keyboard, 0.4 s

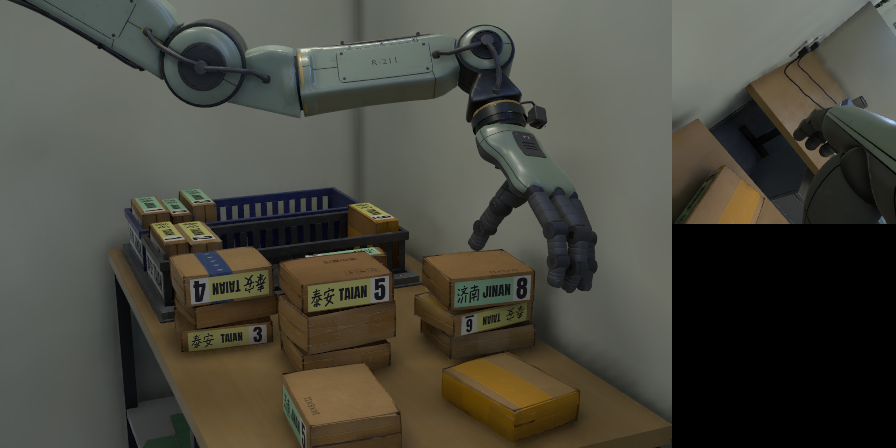R 217 343 1015, -18 98 -11, 49 -1 -87, 115, tips 20 -33 136, 27 145 136, 5 145 136, -17 146 132. Base. Camera 521, 0 27 96, 100 1 0

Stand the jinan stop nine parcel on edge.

> f40
